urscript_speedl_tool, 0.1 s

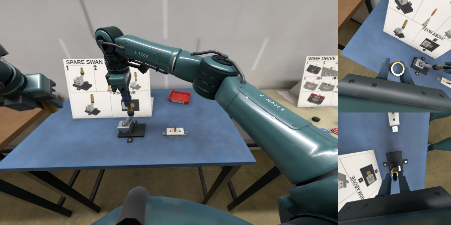R -162 276 393, 1 100 0, 12 0 -99, 20. L -358 224 297, -16 84 51, 95 0 30, 26. Base. Head -13 41. Camera 454, 0 65 76, 100 0 0

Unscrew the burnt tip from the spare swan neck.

speedl(in_tool([0.000, 0.000, 0.000, 0.00, 0.01, -0.03]), a=5) # right
rq_move(255) # right
speedl(in_tool([0.000, 0.000, 0.000, 0.00, 0.00, 0.00]), a=5) # left
rq_move(255) # left
set_base([0.000, 0.000, 0.00])
set_head([0.00, 0.00])
